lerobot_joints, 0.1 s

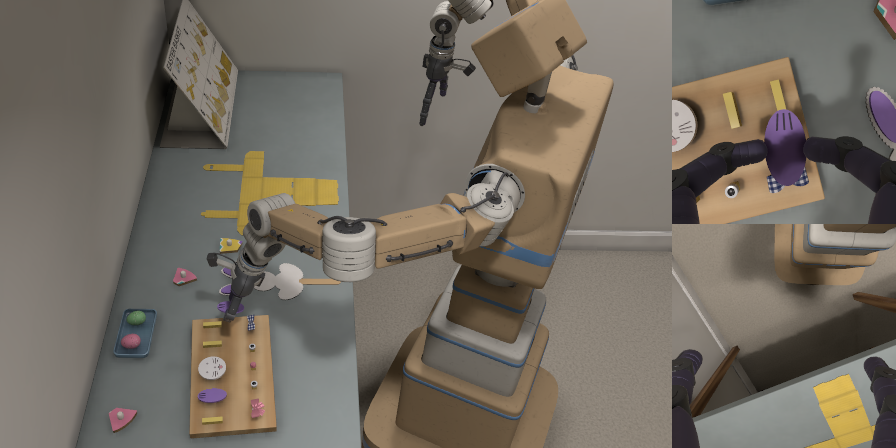R joints 142 29 -105 126 -71 41 99, 288 -193 266, 0 0 -100, 0 100 0, 126, tips 0 -74 146, 0 74 147. L joints 108 58 -119 88 -62 -7 -130, 481 485 80, 33 12 -94, 35 -94 0, 25, tips 0 22 130, 0 -20 131. Torso joints 470. Base. Camera -147 1374 1327, 29 -67 -68, -90 -43 4
{"right_j1.pos": 141.9, "right_j2.pos": 28.6, "right_j3.pos": -105.0, "right_j4.pos": 126.1, "right_j5.pos": -71.0, "right_j6.pos": 41.1, "right_j7.pos": 98.7, "right_grip.pos": 100, "right_thumb_x.pos": 0.0, "right_thumb_y.pos": -74.4, "right_thumb_z.pos": 146.1, "right_index_x.pos": 0.0, "right_index_y.pos": 73.6, "right_index_z.pos": 146.7, "left_j1.pos": 107.7, "left_j2.pos": 58.4, "left_j3.pos": -119.1, "left_j4.pos": 88.3, "left_j5.pos": -61.6, "left_j6.pos": -6.8, "left_j7.pos": -130.4, "left_grip.pos": 20, "left_thumb_x.pos": 0.0, "left_thumb_y.pos": 22.3, "left_thumb_z.pos": 130.4, "left_index_x.pos": 0.0, "left_index_y.pos": -19.8, "left_index_z.pos": 130.6, "t1.pos": 469.8, "forward.pos": 0.0, "left.pos": 0.0, "turn_left.pos": 0.0}

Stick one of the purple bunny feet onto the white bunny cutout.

{"right_j1.pos": 141.9, "right_j2.pos": 28.6, "right_j3.pos": -105.0, "right_j4.pos": 126.1, "right_j5.pos": -71.0, "right_j6.pos": 41.1, "right_j7.pos": 98.7, "right_grip.pos": 100, "right_thumb_x.pos": 0.0, "right_thumb_y.pos": -74.4, "right_thumb_z.pos": 146.1, "right_index_x.pos": 0.0, "right_index_y.pos": 73.6, "right_index_z.pos": 146.7, "left_j1.pos": 107.5, "left_j2.pos": 56.6, "left_j3.pos": -117.3, "left_j4.pos": 97.0, "left_j5.pos": -62.6, "left_j6.pos": -9.3, "left_j7.pos": -127.7, "left_grip.pos": 9, "left_thumb_x.pos": 0.0, "left_thumb_y.pos": 17.1, "left_thumb_z.pos": 127.9, "left_index_x.pos": 0.0, "left_index_y.pos": -10.7, "left_index_z.pos": 126.5, "t1.pos": 469.8, "forward.pos": 0.0, "left.pos": 0.0, "turn_left.pos": 0.0}
